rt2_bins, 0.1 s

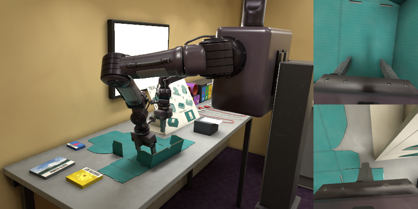R 556 -212 964, 0 0 -100, -2 -100 0, 0. L 456 48 937, 0 -26 -97, -100 1 0, 80. Base. Camera -257 914 1474, 59 -77 -25, -79 -61 3

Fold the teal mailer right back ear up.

0 128 128 128 128 128 128 255 128 128 128 128 128 128 69 128 128 128
